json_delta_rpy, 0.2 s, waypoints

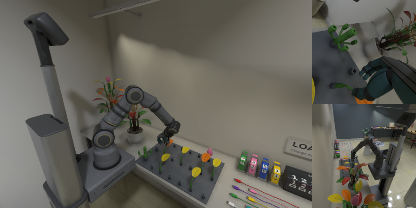R 424 -119 111, 29 1 -96, -1 100 1, 30, tips 13 18 105, 20 61 105, 5 60 105. Base. Camera -283 -624 715, 74 59 -34, 62 -78 -2

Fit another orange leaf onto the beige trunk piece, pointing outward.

{"arm": {"position": {"x": 0.3, "y": -7.0, "z": -32.9}, "rotation": {"roll": -0.4, "pitch": -0.4, "yaw": 0.1}, "grip": 0.38, "thumb": {"thumb_x": 0.2, "thumb_y": 0.1, "thumb_z": 0.0}, "index": {"index_x": 0.0, "index_y": 0.2, "index_z": -0.2}, "middle": {"middle_x": 0.0, "middle_y": 0.1, "middle_z": 0.0}}}
